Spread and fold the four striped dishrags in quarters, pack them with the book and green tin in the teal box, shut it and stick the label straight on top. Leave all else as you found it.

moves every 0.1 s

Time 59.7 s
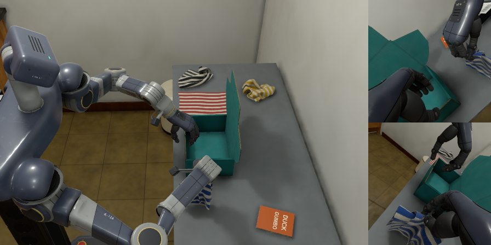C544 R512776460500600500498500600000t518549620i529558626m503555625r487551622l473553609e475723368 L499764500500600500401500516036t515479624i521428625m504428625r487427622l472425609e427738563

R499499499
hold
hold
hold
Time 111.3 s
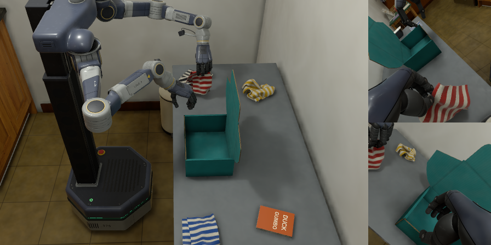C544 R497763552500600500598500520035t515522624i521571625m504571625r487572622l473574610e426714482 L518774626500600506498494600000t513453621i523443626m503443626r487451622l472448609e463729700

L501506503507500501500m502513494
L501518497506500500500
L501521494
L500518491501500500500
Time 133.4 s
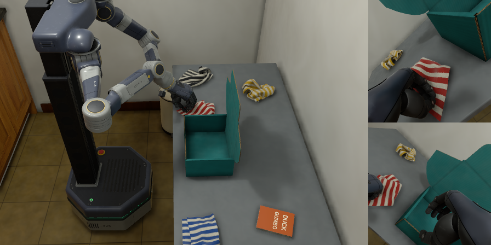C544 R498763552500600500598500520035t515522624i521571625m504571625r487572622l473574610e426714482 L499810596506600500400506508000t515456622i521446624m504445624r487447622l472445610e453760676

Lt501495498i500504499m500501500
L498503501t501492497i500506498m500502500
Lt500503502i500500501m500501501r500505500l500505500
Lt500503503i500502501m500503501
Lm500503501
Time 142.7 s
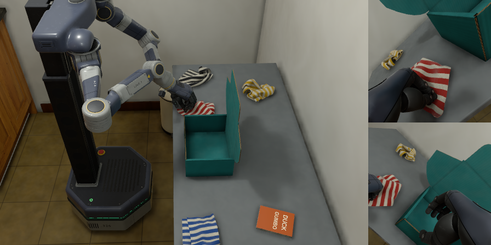C544 R497763552500600500598500520035t515522624i521571625m504571625r487572622l473574610e426714482 L499810596506600500400506508000t514449623i522450626m504453625r487453622l472451609e453760676

L499498500500501500500t505471485i496521490m501509496
L499495500t504481490i497515493m501505497r500498500l500498500
L499492501500502500500t502495497i498507497m501501498r500497500l500497500
L499490501500503500500t501513501i499495500m501491500r500491500l500493500
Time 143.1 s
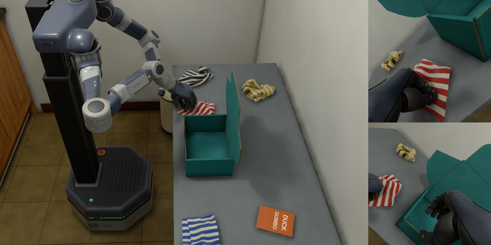C544 R498763552500600500598500520035t515522624i521571625m504571625r487572622l473574610e426714482 L499808596506600500401505510000t515449623i524449626m504453625r487452622l472449609e453760677

L499490501500504500500t500509501i498499500m500496500r500497500l500497500
L499491501500505501500t501515502i498494500m500491501r500492500l500493500
L500493501499506501500t500512502i499498499r500496500
L499494500499508500500t499515502i500492500m500488502r500492500l501493500
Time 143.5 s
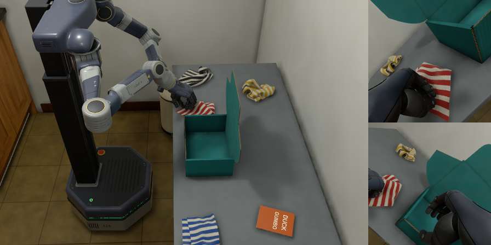C544 R497763552500600500598500520035t515522624i521571625m504571625r487572622l473574610e426714482 L499804596504600499402505517002t515461624i521443626m504445625r487443622l472442609e454758679

L499494500500510500500t499506501i500497500m500495501r500497500
L499495500500511501500t500507501i499494500m500494500r500494500l500493500e505491509
L498495499500512501500t501504500i499497499l500496500e505490509
L498495499500513500500t501506500i500494500m500494500r500494500l500494500e504491509
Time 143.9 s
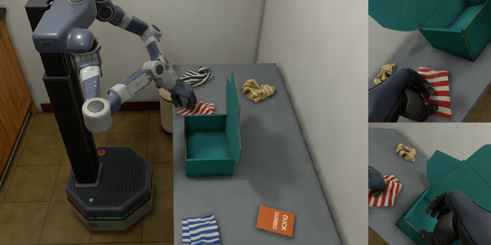C544 R497763552500600500598500520035t515522624i521571625m504571625r487572622l473574610e426714482 L499802596504600499406504534017t515469625i521437625m504437625r487437622l472435609e455755683

L498497498500513500500t500502500i500497500m500497500r500497500l500498500
L498498498500513500500t500505500i500495500m500495500r500495500l500495500
L498498498500513500500i500497500
L498498499500512500500t500505500i500495500m500495500r500495500l500495500
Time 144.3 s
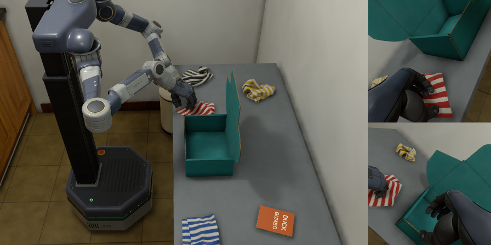C544 R497763552500600500598500520035t515522624i521571625m504571625r487572622l473574610e426714482 L498801594503600498415504552027t515474624i521432625m504432625r487431622l473430609e457752687

L498499499500511501500i500497500m500497500
L498500498500511501500t500504500i500496500m500496500r500496500l500496500
L499500498499512500500t500504500i500497500l500497500e506489505
L498501498499511500500t500504500i500497500m500497500r500497500l500496500
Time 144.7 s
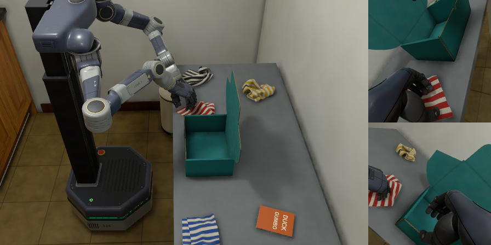C544 R497763552500600500598500520035t515522624i521571625m504571625r487572622l473574610e426714482 L498801593502600498425503567036t515479624i521427626m504427625r487427622l472425610e459748689

L498501498500510500500t500503500i500497500m500497500r500497500l500497500
L498501498500509500500t500502500
L498501498500507499500t500502500i500498500m500498500r500498500l500498500
L498501499500505500500
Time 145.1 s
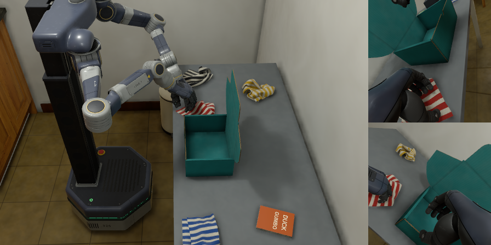C544 R498763552500600500598500520035t515522624i521571625m504571625r487572622l473574610e426714482 L497802592502600498435503576042t515482624i521424626m504424625r487424622l472422610e461745690

L499501499500504500500
hold
hold
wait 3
L498500501
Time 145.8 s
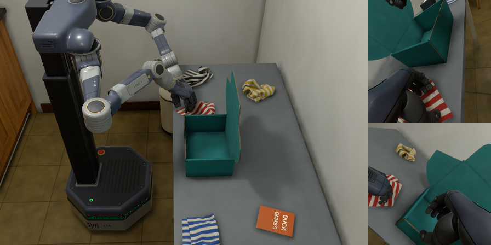C544 R497763552500600500598500520035t515522624i521571625m504571625r487572622l473574610e426714482 L497802592502600498438503578044t515482624i521424626m504424625r487423622l472421610e461744690

hold
hold
hold
L500501499500498500500
L502504498499495500500
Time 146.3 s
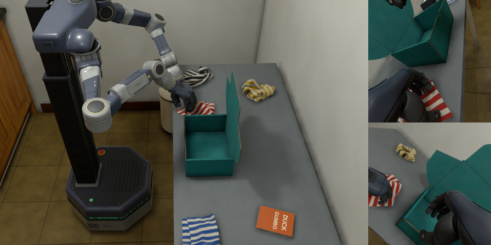C544 R497763552500600500598500520035t515522624i521571625m504571625r487572622l473574610e426714482 L497803592502600498437503578044t515482624i521424626m504424625r487423622l472421610e461744690

L503507498499494500500
L502508498500494500500
L501509498500496500500
L500509499500498500500e500502496
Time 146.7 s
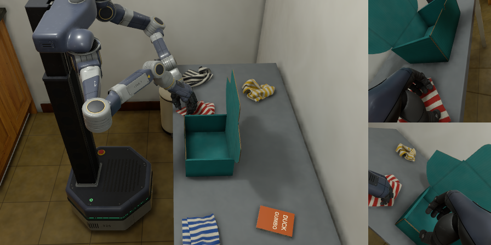C544 R497763552500600500598500520035t515522624i521571625m504571625r487572622l473574610e426714482 L499806590502600497431503572044t515482624i521424626m504424625r487423622l472421610e459748687

L500508500
L500506501
hold
hold
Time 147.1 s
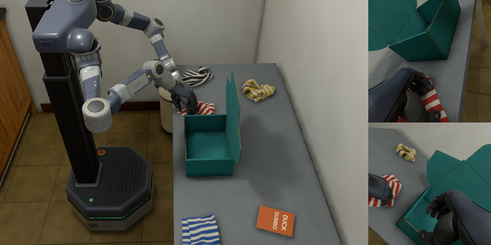C544 R497763552500600500598500520035t515522624i521571625m504571625r487572622l473574610e426714482 L499809590502600497430503572044t515482624i521424626m504424625r487423622l472421610e459749686

hold
L499500500
L499502500
hold
L499502501
Lt501500500
hold
Lt501494500i500503500m500501500r500506500l500506500
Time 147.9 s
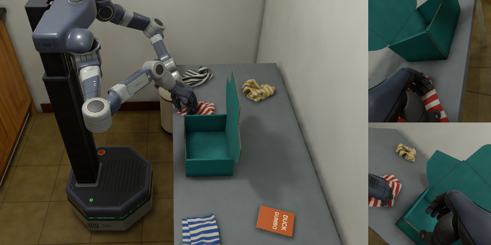C544 R497763552500600500598500520035t515522624i521571625m504571625r487572622l473574610e426714482 L499809590502600497430503572044t515483624i521424626m504424625r487423622l472421610e459749686

L499503501t502482497i500510498m500505499
Lt503470492i499515497m500508498
Lt503472491i499515496m500509498r500504500l500504500
Lt502480493i500512497m501509498r500505500l500505500
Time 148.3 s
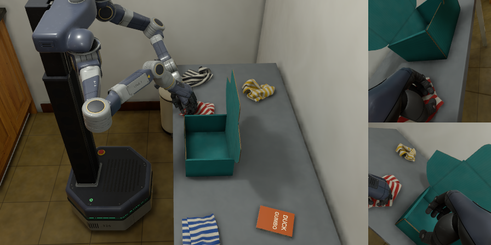C544 R498763552500600500598500520035t515522624i521571625m504571625r487572622l473574610e426714482 L499810590502600497430503572007t517456618i520438623m504431623r487430622l472428610e459749686

Lt500495500i500505500m500506500r500506500l500506500
L498502501t499505504i500501501r500506500l500506500
Lt499509504i500500501m500502501r500506500l500506500
L499502501t499509504m500501501r500505500l500505500
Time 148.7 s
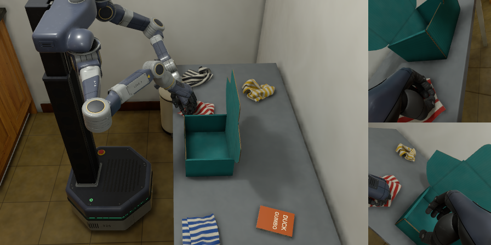C544 R497763552500600500598500520035t515522624i521571625m504571625r487572622l473574610e426714482 L499810590503600497431504572001t517456620i521441623m504437623r487437622l472435610e459749686

Lt499508503i500498501r500504500
L499503501t499507503m500499502l500502500
Lt499507503i500497502r500502500
L498503502t499507502i500497501r500501500
Lt499510502i500495501m500496501r500497500l500497500
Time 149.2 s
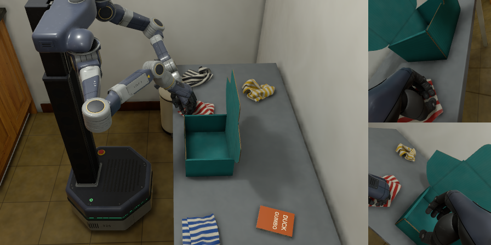C544 R497763552500600500598500520035t515522624i521571625m504571625r487572622l473574610e426714482 L499810590503600497431504572005t516460621i521441624m504439624r487441622l472439610e459749686

Lt499513503i500493501m500495501r500493500l500493500
Lt499513503m500494501r500492500l501492500
L499502501t499515504i501492502m500494502r500493500
Lt499517504i501492502m500494502r500495500
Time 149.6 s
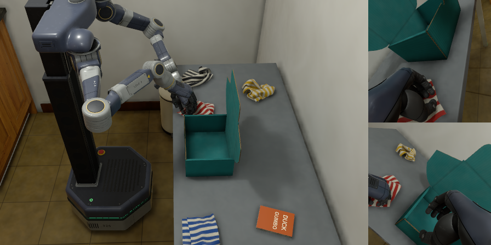C544 R497763552500600500598500520035t515522624i521571625m504571625r487572622l473574610e426714482 L499810590502600497430504572012t516463622i521436625m504436624r487433621l473431610e459749686

Lt499519503i501492501m500494502
Lt499519503i500495501m500495502r500500501
Lt500503501i500502500m500499501r500507500l500506500
L498504503t501490498i499509498m500502499
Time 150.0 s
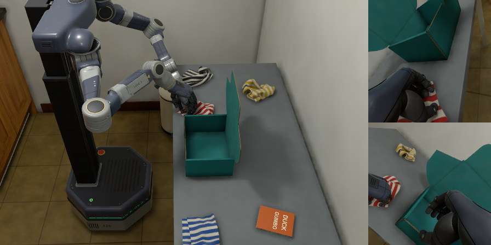C544 R497763552500600500598500520035t515522624i521571625m504571625r487572622l473574610e426714482 L499810590502600497430504572021t515469623i521432626m504434625r487435622l473434610e459749686

L498503503t503478493i499515496m500505498
Lt504472489i499516495m500507498r500502500
Lt504474487i500514495m500508498
Lt503477487i500515494m500506498r500502500l500502500
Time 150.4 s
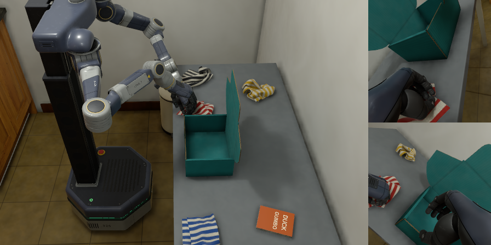C544 R498763552500600500598500520035t515522624i521571625m504571625r487572622l473574610e426714482 L499810590502600497430504572000t516454620i521440624m504442622r487439621l473436610e459749686

L498502501t504476487i499517494m500505499r500503500l500503500
Li498518493m500504499r500503500
Lt504476486i498519493m500504499r500503500l500503500
L500503501t505475486i499521492m500504499r500503500
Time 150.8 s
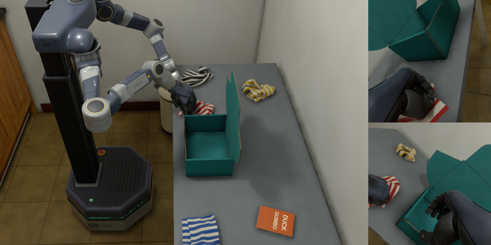C544 R497763552500600500598500520035t515522624i521571625m504571625r487572622l473574610e426714482 L499810590502600497431504572000t514453620i519439624m504446621r487443621l473441610e459749686

L500503501l500502500
Ll500502500
Lt506474485i501522492m500504499r500502500
hold
Li500523491l500501500
Lt505473484i499523491m501502500r500501500l500502500
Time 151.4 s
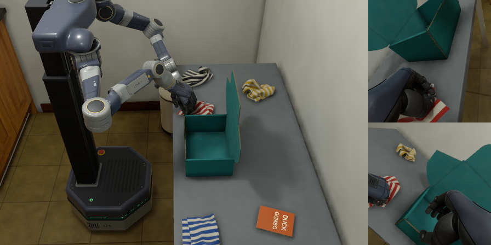C544 R497763552500600500598500520035t515522624i521571625m504571625r487572622l473574610e426714482 L499810590502600496430504572000t514453620i519439625m504449621r487445621l473443610e459749686

hold
Lr500501500
Li501524490m500502499r500501500
L499500500500500500500t505472484m500503499
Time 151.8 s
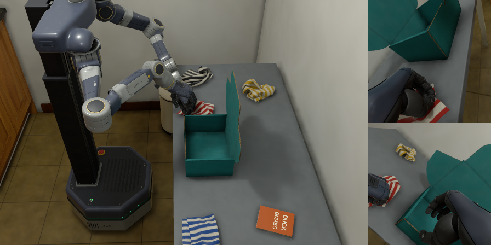C544 R497763552500600500598500520035t515522624i521571625m504571625r487572622l473574610e426714482 L499810590503600497430504572000t515450620i523440626m505449622r487446621l473444610e459749686

Li497524490r500501500l500501500
L499498500501500500500t503488493i495508497m500504499r500501500l500502500
L498495501501501500500t499525512i498488505m500495503
L499494501t501521513i500494505m500500503r500505500l500506500
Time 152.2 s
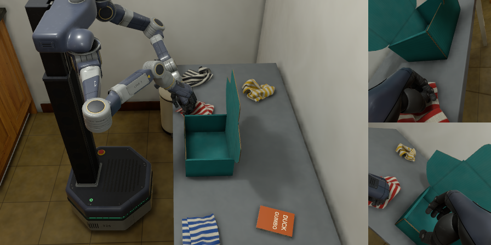C544 R497763552500600500598500520035t515522624i521571625m504571625r487572622l473574610e426714482 L499809590502600498431503572000t514436613i521452622m504448623r487447621l472446610e459749686

Lm500501502
Lt501517510i500500502m501503501r500505500
Lt502516508i499506499m501505500
Lt502512505m501503499r500501500
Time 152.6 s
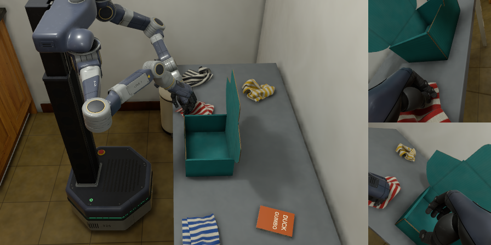C544 R498763552500600500598500520035t515522624i521571625m504571625r487572622l473574610e426714482 L499808590502600498431503572000t514438618i523446627m503449626r487453622l472451610e459749686

Lt503495498i497518493m501509496
Lt505482489i495526488m502513493
Lt506479487i494525488m502513493
Lt506478486m502511494
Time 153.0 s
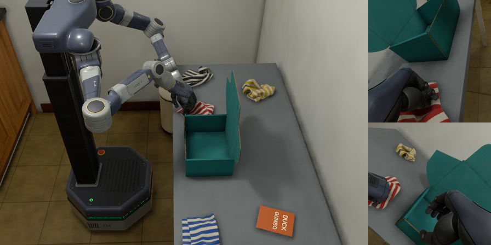C544 R497763552500600500598500520035t515522624i521571625m504571625r487572622l473574610e426714482 L499808590502600498431503572000t513437618i523452625m503455623r487453622l472451610e459749686

Li495522488
Lt501517507i499501499m500495502r500498500l500499500
Lt500521508i499499499m499492503r500496500l500496500
Li500499499
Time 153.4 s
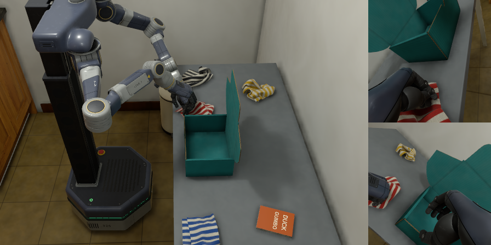C544 R497763552500600500598500520035t515522624i521571625m504571625r487572622l473574610e426714482 L499808590502600498431503572000t514437618i522451625m504457622r487451621l472450610e459749686

Lt499520507i500498499m499492503
Li501497499m498492503
Lt499521507m498492503
Lt498521507i502495500
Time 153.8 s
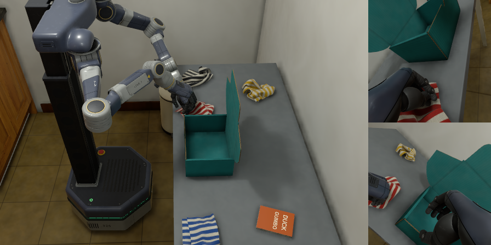C544 R497763552500600500598500520035t515522624i521571625m504571625r487572622l473574610e426714482 L499808590502600498431503572000t514437618i522454621m504456621r487449622l472447610e459749686

Lt498517507i502497500m498494503
L499499501t498517507i502496500
L499497501i502497500m499494502
L499494501t497514505i502500499m499494502l500499500
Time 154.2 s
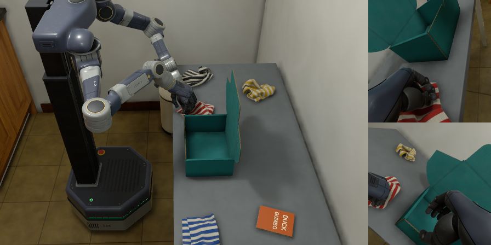C544 R497763552500600500598500520035t515522624i521571625m504571625r487572622l473574610e426714482 L499808590502600498431503572000t514441620i524453620m503454622r487449622l472447610e460748687

L499492501500499500500t497518505i502497500m499492502r500497500l500497500
L499491501t497521506i501493500m498489502r500493500l500493500
L498490502t496523506i501488502m498487502r500492500l500493500
L498490502t496522506i502490502m500487502r500495500l500494499
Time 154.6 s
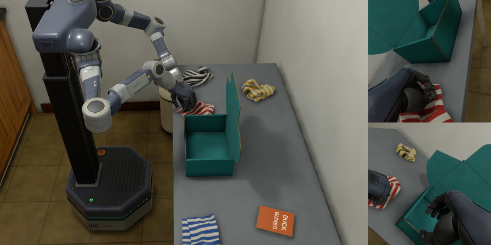C544 R497763552500600500598500520035t515522624i521571625m504571625r487572622l473574610e426714482 L499804591502600498430503572000t514447622i525449619m502447622r487443622l472441610e460747687

L498490502i503488502m500489502r500495500l500494500
L497490503t500511502i500492502m501494501r500494500l500493500
L496490505t501509500i498492502m501495501r500493500l500493500
L497491506t502504499i497499502m501498501r500496500l500497500
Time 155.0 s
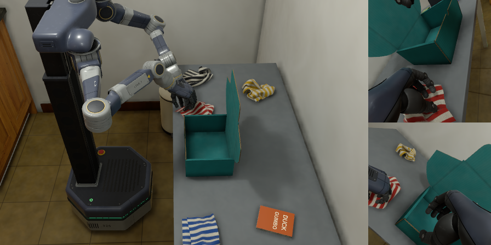C544 R497763552500600500598500520035t515522624i521571625m504571625r487572622l473574610e426714482 L498800592502600498430503572021t511471627i526436622m503435624r487436622l472433609e460746689

L496491506t502508499i498494502m501494501r500493500l500494500
L496492506t502501498i498499501m501500500r500499500l500499500
L496493507t501508499i498491501m500493500r500492500l500492500
L496495506t501503499i498497501m500497500r500497500l500497500
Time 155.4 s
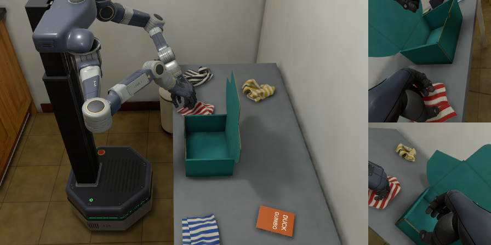C544 R497763552500600500598500520035t515522624i521571625m504571625r487572622l473574610e426714482 L497797594503600498430503572030t513475626i523431624m504431625r487431622l472429609e459745692

L497497505t501508499i499492501m500491500r500492500l500492500
L498498504e501496503
Lm500496500
Li499498500
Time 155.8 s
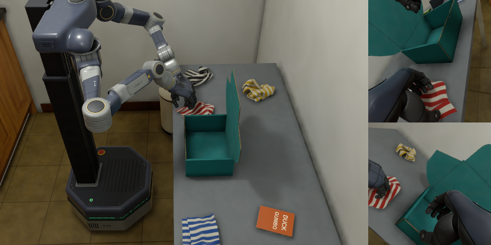C544 R497763552500600500598500520035t515522624i521571625m504571625r487572622l473574610e426714482 L496796596502600498430503572045t514483625i522424625m504423625r487423622l472421609e459744693

hold
hold
L499502501t501500500i500500501
L499504501t501499499i500499500r500501500l500501500
L499506502t500499500i500502500m500501500
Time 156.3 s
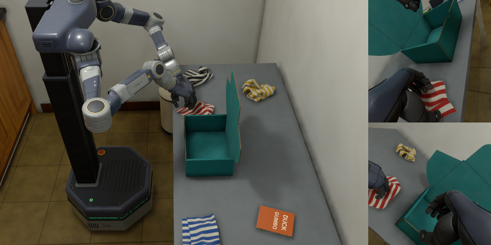C544 R497763552500600500598500520035t515522624i521571625m504571625r487572622l473574610e426714482 L496797596502600498430503572046t515483624i521422625m504423625r487423622l472421609e459744693

L499508503499501500500i500501500m500499500
L499510502t500495500i500502500m500501500
L499510502t500498500i500502500m500503500r500502500l500502500
L499510501t500496499i500502500m500501500
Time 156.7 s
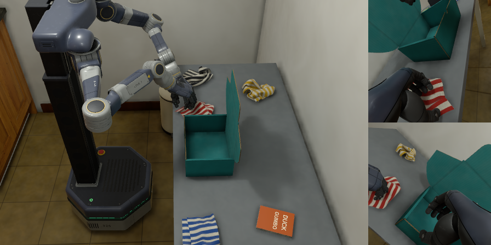C544 R497763552500600500598500520035t515522624i521571625m504571625r487572622l473574610e426714482 L496801596502600497431504572041t515480624i521424625m504424625r487424622l472422609e457746693

L499510501t500501500m500502500
L499510501
L499510501
L499510500
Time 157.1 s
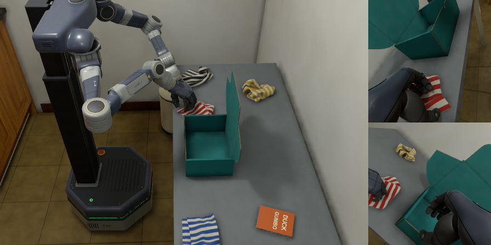C544 R497763552500600500598500520035t515522624i521571625m504571625r487572622l473574610e426714482 L496806596502600497431504572040t515480624i521426625m504426625r487425622l472423609e456749693

L499509500
L499506500
L500504501e502498499
L500502501
